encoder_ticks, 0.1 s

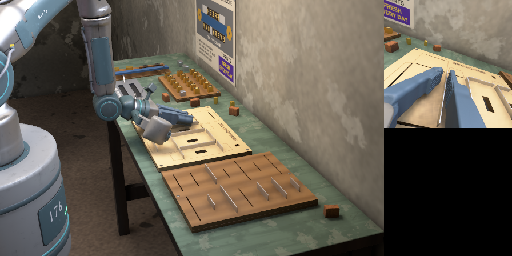R joints -70 63 116 -133 69 -3, 390 500 18, 86 38 -34, 41 -91 4, 13. Torso joints 268. Base. Camera 586 -912 651, -12 90 -42, 99 11 -3
1249,2760,3364,533,2834,2009,13,268,0,0,2048

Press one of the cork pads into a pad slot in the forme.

1252,2741,3379,532,2831,2006,13,268,0,0,2048
